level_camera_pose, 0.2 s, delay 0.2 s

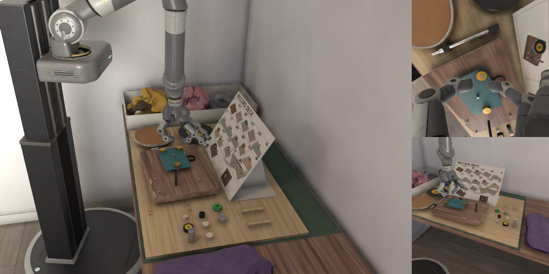R -89 847 1418, 5 100 -1, 98 -5 -19, 28, tips 0 -27 158, 30 124 157, 0 24 160, -30 125 157. Base. Camera 959, 2 50 87, 100 -3 0
R478712605505600499598495481028t500500500i500500500m500500500r500500500 B500500500

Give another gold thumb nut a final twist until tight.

R479714605505600500600495503028t500500499i500500501
